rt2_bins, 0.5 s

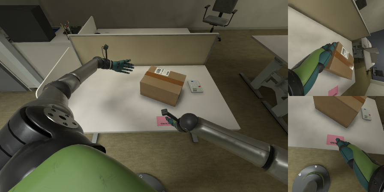R 396 110 126, -42 10 -90, 88 28 -38, 28, tips 55 104 74, 26 140 101, 4 153 102, -17 145 98, -40 123 85. L 581 537 253, 39 -91 -12, -74 -39 56, 30, tips 55 -104 75, 27 -143 97, 4 -154 102, -18 -145 97, -40 -122 85. Camera 109 48 766, 49 40 -77, 63 -78 0

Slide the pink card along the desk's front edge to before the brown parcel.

0 126 122 135 128 128 128 180 128 128 128 128 128 128 128 128 128 128 128 128 128 128 128 128 128 128 128 128 128 176 128 128 128 128 128 128 128 128 128 128 128 128 128 128 128
